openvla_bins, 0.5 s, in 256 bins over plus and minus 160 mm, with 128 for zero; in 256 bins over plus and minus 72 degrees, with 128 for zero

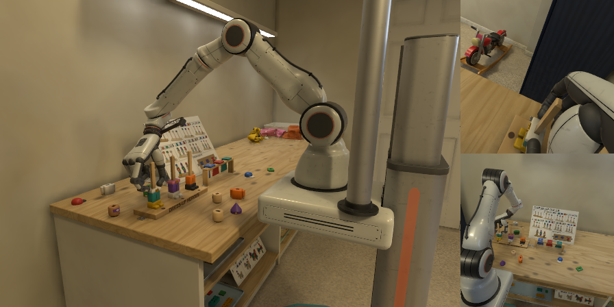R -257 123 1003, 22 97 9, -49 19 -85, 22, tips 23 36 155, 24 96 156, 9 63 91, -14 60 81, -31 59 73. Base. Camera 415, 0 -98 -21

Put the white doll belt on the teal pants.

128 119 126 128 128 128 57 127 120 132 127 136 132 128 128 133 128 127 131 128 128 130 128 128 128
